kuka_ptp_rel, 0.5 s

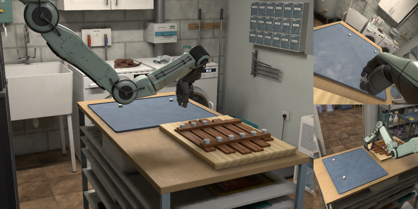R joints 0 39 78 40 -109 -70, 676 123 97, -1 0 -100, 7 100 0, 13, tips 20 39 148, 31 72 150, 8 71 150, -13 51 67. Torso joints 661. Base. Camera 27 -1492 568, 30 92 -27, 95 -31 0

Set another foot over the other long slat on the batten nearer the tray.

PTP_REL {A1 10.04, A2 7.17, A3 -14.05, A4 -0.53, A5 4.31, A6 -5.82}
GRIP(0.0)
